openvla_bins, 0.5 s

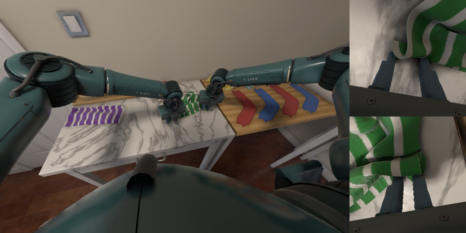R 170 -47 645, -5 50 86, 100 -2 7, 15. L -16 17 590, -3 49 87, 92 -33 22, 34. Base. Head -11 49. Camera 1309, 0 -66 -75

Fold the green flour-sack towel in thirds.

127 128 128 128 128 128 25 128 128 128 128 128 128 78 128 128 128 128 128
